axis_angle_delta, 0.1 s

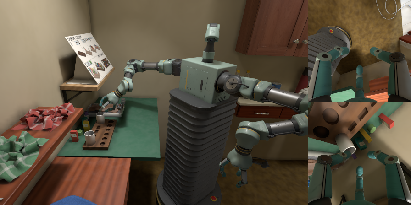R 541 -407 960, 60 -38 -70, 72 -14 68, 47, tips 0 -33 146, 27 16 147, -27 16 147. L 245 416 904, 0 0 -100, 50 87 0, 60, tips 0 38 146, 33 -19 146, -33 -19 146. Base. Camera 857 648 1511, -52 -74 -43, -82 57 4

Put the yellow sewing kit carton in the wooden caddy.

right position: 0.6 0.6 -0.1; rotation: 0.53 -0.44 -0.73 11.0; gripper: 3.9; thumb: 0.0 0.4 0.0; index: -0.5 -0.3 0.0; middle: 0.4 -0.2 0.0
left position: 0.0 0.0 0.0; rotation: -0.55 -0.84 0.01 0.1; gripper: 6.0; thumb: 0.0 0.0 0.0; index: 0.0 0.0 0.0; middle: 0.0 0.0 0.0
base: 0.0 0.0 0.0
